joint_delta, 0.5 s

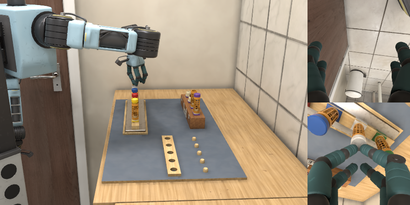R joints 78 41 -85 103 71 -87 -13, 497 -148 1048, 17 -4 -99, 26 97 1, 2, tips 19 -9 130, 19 10 130, -19 10 131, -19 -10 131. L joints 22 31 -128 62 -156 38 -31, 72 338 585, -11 29 -95, -68 -72 -14, 112, tips 19 66 131, 19 -66 131, -19 -66 131, -19 66 131. Torso joints 828. Base. Camera -516 -1171 1463, 69 64 -34, 68 -74 0

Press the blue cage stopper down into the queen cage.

R512502511511508482505502t500499501i500500501m500500500r500500500 L500502500503497502502500 B500500500
